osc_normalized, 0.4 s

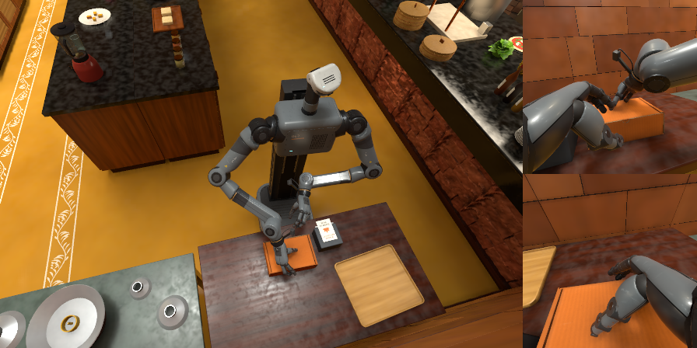R 582 -118 82, 13 61 -78, 93 -34 -11, 95, tips 16 -9 123, 29 102 125, 6 102 125, -13 40 66. L 390 -87 123, 48 -52 -71, -87 -18 -46, 55, tips 17 -11 124, 27 -83 125, 6 -83 125, -13 -40 67. Base. Camera 882 -341 1419, -52 9 -85, 13 99 2

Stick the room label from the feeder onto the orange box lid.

[-0.004, -0.012, 0.161, -0.041, -0.189, 0.296, -0.66, -0.001, 0.030, -0.002, -0.004, -0.038, 0.001, 0.000, -0.042, 0.000, 0.000, 0.006, 0.006, -0.053, 0.114, -0.039, 0.106, -0.077, 0.064, 0.38, 0.000, -0.065, -0.003, -0.012, 0.063, -0.006, 0.000, 0.064, -0.005, 0.000, 0.000, 0.000, 0.000, 0.000, 0.000]
